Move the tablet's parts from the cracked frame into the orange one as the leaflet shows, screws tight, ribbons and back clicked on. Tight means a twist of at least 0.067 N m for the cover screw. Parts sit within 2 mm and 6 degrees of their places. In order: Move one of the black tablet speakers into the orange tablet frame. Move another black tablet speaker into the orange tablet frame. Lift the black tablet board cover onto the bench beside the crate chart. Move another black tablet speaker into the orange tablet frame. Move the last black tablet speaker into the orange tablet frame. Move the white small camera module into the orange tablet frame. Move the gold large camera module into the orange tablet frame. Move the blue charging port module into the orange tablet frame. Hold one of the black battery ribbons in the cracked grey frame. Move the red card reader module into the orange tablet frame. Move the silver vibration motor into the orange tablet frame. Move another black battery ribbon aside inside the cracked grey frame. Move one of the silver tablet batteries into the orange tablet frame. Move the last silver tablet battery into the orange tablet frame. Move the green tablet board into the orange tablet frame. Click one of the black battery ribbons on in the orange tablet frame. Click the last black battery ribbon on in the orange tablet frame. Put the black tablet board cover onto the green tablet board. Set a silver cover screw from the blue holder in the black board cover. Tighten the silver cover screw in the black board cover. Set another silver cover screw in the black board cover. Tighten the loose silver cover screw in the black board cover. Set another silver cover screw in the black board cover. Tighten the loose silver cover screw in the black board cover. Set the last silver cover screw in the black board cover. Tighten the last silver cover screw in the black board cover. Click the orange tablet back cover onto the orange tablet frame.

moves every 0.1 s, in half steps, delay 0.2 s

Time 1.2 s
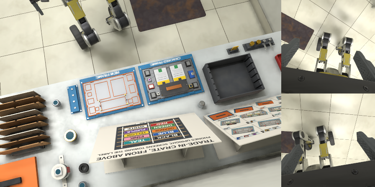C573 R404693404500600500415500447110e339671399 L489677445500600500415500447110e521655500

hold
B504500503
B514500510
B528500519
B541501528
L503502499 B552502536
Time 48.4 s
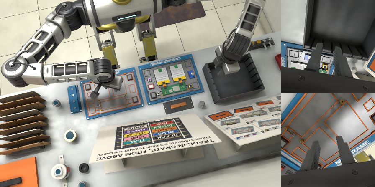C573 R460737330500600500406500534034e389679325 L572725345500600500524500403024e599677412

R546500494500532500500
R546498494500532500500
R544498493498532499500
R544498493498532499500
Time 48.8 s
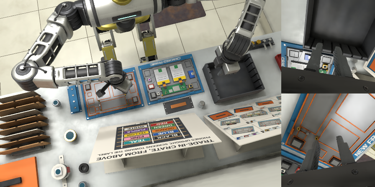C573 R469737329500600500417499556034e399678321 L572725345500600500524500403024e599677412

R544500495500532500500e542488494
R544500495501532498500
R542500494501532498500
R541500496500532500500
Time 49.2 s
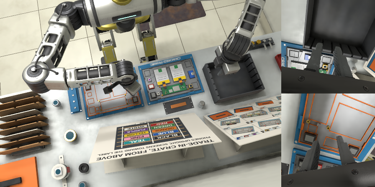C573 R479737327500600500433500574034e409676320 L572725345500600500524500403024e599678412

R542500494500532500500
R543500493498532499500
R542500494498532499500
R541500496500532500500
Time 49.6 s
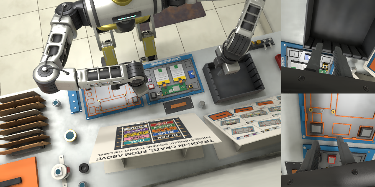C573 R488737326500600500453500588034e418675319 L572724345500600500524500403024e599677412

R542502494500528500500
R543508493500520500500
R540522494500512500500
R537532496
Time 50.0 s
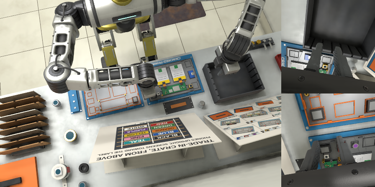C573 R497737325499600500473500596034e427675320 L572725345500600500524500403024e599677412

R523530497
R509522500
R500514500
R500510500
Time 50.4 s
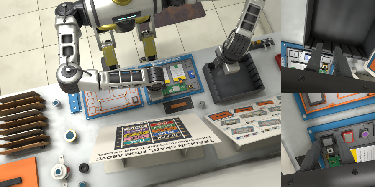C573 R503743324499600500477499597034e432679320 L572725345500600500524500403024e599677412

hold
hold
hold
R500502500500500500488
hold
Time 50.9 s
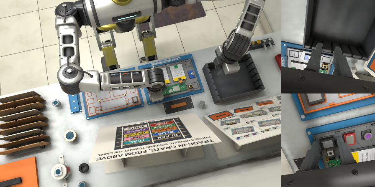C573 R503745324500600500477500597034e432679320 L572725345500600500524500403024e599677412

hold
hold
hold
R500502500500500500496
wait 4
R500496500
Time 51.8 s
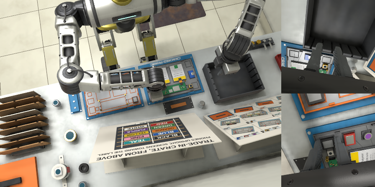C573 R503745324500600500477500597025e432679320 L572725345500600500524500403024e599677412

R500490500
R496478498
R486470496
R471470492
R453478488
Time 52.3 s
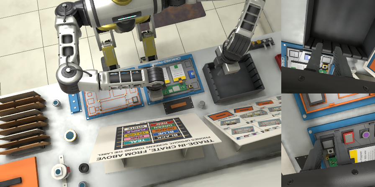C573 R502741324500600500477500597025e431677320 L572725345500600500524500403024e599677412

R439488484
R431498483e430492500
R421502480
R410502480
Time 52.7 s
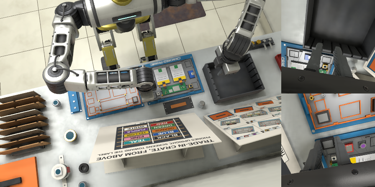C573 R488738320500600500477500597025e418675319 L572725345500600500524500403024e599678412

R402500479
R399498477
R399498475
R404500475
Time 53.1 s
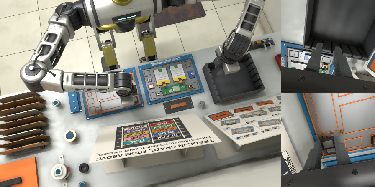C573 R470738316500600500477500597025e398676322 L572725345500600500524500403024e599678412

R408502477e418506536
R411502478
R423500481
R435504484
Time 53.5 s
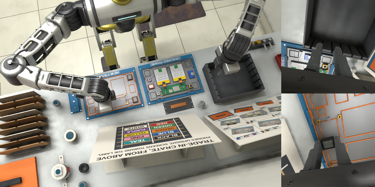C573 R450738311500600500477500597025e380678330 L572724345500600500524500403024e599677412

R445510486
R455518489
R473522492
R489520495
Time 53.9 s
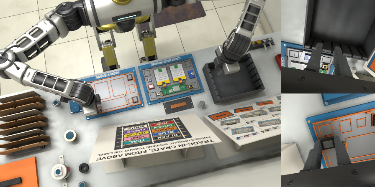C573 R437740308500600500477500597025e371682336 L572725345500600500524500403024e599677412

R496512498
R500506500
R500504500
hold
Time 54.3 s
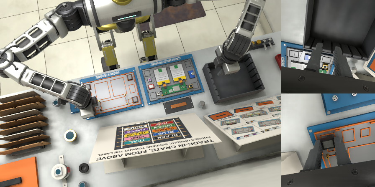C573 R436743308500600500477500597025e370683336 L572725345500600500524500403024e599677412

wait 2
R500502500
R500504500501498498500
R500506500
hold
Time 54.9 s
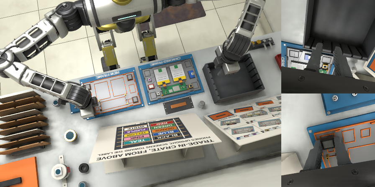C573 R436743308500600500476500597025e370683336 L572725345500600500524500403024e599677412

R500504500
hold
R500502500
hold
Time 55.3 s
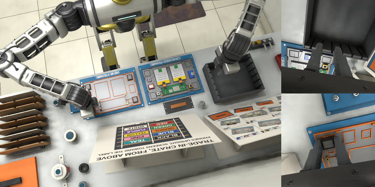C573 R436744308500600500476500597025e370684337 L572725345500600500524500403024e599677412

hold
hold
hold
R500502500500500500514
R500502500500500500507
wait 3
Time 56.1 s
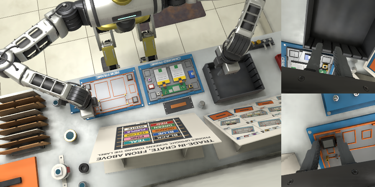C573 R436745308500600500476500597032e370684337 L572725345500600500524500403024e599677412

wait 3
R500494500
R502486501500500500488
R506476501
R513470501
R530472507
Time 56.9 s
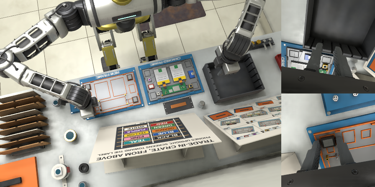C573 R436743308500600500476500597025e370683336 L572725345500600500524500403024e599677412

R550476516500500500494e537476477
R566486518
R575496518
R584502518
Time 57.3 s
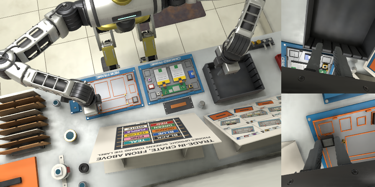C573 R444737310500600500476500597025e377679332 L572725345500600500524500403024e599678412

R594502520
R601498523
R604498526e597484469
R604500526
